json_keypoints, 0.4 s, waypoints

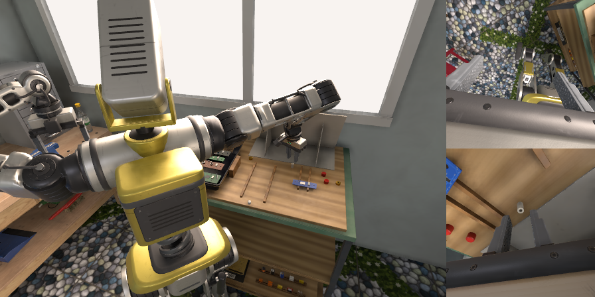R 225 -622 79, 5 -15 -99, 97 26 1, 30. L 290 230 370, 0 0 -100, 0 -100 0, 110. Base. Camera -498 26 768, 77 -32 -56, -41 -91 -5
{"right": {"points": [219.7, -603.6, 197.8, 201.5, -628.0, 79.1, 249.5, -615.1, 79.5]}, "left": {"points": [289.7, 229.6, 490.2, 290.2, 164.5, 370.2, 290.0, 294.5, 370.2]}, "base": [0.0, 0.0, 0.000]}

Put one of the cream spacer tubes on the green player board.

{"right": {"points": [223.2, -608.9, 154.5, 203.7, -634.2, 36.2, 251.7, -621.4, 35.9]}, "left": {"points": [289.5, 229.2, 490.2, 290.1, 164.3, 370.2, 290.0, 294.3, 370.3]}, "base": [-0.2, 0.0, 0.000]}
